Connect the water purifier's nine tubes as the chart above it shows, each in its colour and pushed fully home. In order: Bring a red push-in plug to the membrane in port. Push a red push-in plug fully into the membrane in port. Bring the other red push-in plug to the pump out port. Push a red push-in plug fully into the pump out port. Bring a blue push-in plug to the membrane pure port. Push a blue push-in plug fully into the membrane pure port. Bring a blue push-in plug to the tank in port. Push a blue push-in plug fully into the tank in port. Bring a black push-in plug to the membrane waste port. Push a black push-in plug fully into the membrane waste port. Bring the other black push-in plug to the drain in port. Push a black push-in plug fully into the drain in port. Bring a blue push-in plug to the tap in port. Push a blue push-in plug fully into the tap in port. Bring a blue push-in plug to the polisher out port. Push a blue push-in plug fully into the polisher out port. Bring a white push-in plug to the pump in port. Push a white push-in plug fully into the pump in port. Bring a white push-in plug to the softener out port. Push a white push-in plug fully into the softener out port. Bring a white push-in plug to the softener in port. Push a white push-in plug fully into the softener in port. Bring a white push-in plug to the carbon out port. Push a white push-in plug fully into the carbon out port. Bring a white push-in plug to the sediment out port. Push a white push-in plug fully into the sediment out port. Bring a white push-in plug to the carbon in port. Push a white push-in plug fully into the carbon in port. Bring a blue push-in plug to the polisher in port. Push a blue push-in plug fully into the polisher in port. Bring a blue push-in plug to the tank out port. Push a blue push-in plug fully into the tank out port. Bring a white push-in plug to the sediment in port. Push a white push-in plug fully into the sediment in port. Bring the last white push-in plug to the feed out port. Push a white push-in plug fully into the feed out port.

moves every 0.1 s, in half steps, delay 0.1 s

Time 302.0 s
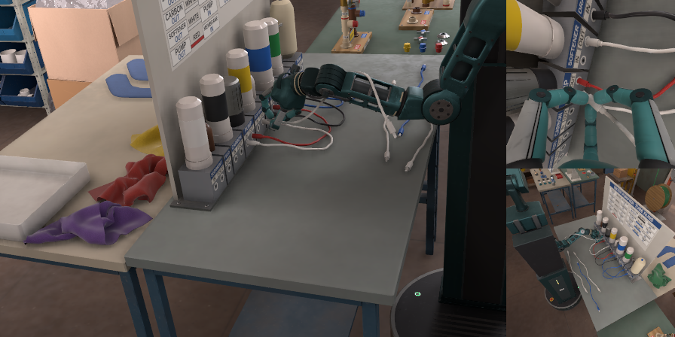C530 R494693635454582535565557450011t500487637i512507637m487507638e594672594

Rm523487477 B506500499
Ri479488481 B507500499
B508500499
Rm523487476 B509500499
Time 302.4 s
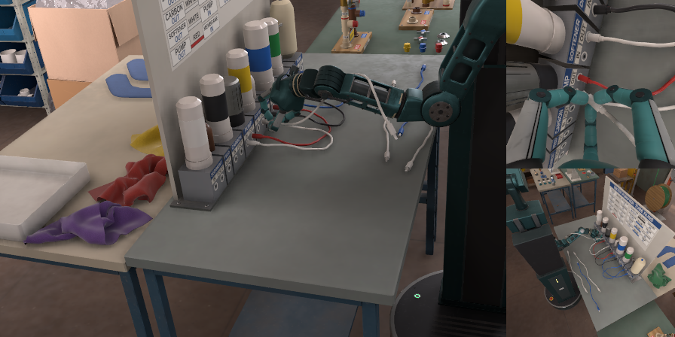C530 R493693633455582535565557450011t500487637i512507637m487507638e594672592

B510500499
Rm524486476 B510500499
Ri478488480m524486475 B510500499
B510500499
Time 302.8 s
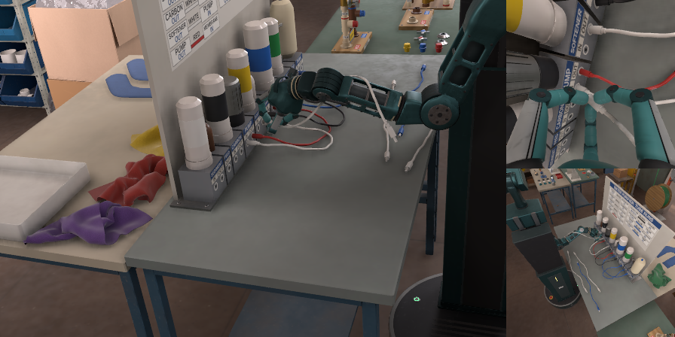C530 R491693629455582535565557450011t500487637i512507637m487507638e592672588

Rt500504499 B510500499
B510500499
Rt500504498i478487479 B509500499
B508500499
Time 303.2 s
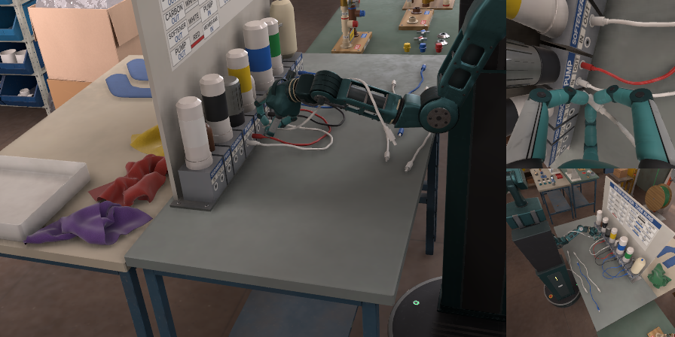C530 R490693626455582535565557450011t500488637i512507637m487507638e591672584

B506500499
Rm524486474 B505500499
Ri477487478 B503500500
B502500500
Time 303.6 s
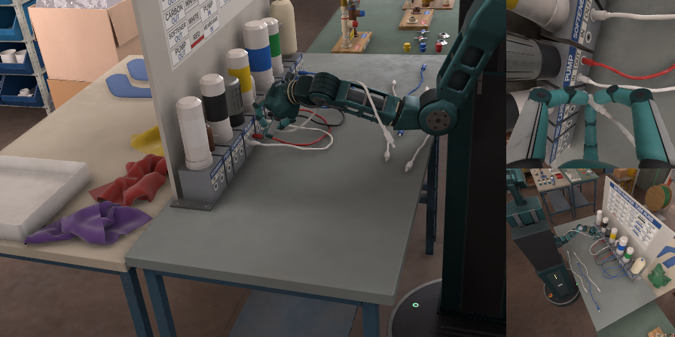C530 R489693624455582535564557449011t500488637i512507637m487507637e590672582

hold
Rt500504497 B502500500
B503500500
Ri477487477 B505500500
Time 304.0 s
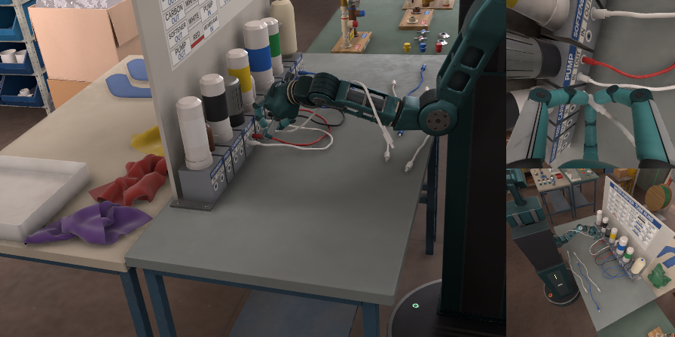C530 R489693623455582535564557449011t500487637i512507637m487507637e589672581

B506500499
B508500499
B509500499
B509500499
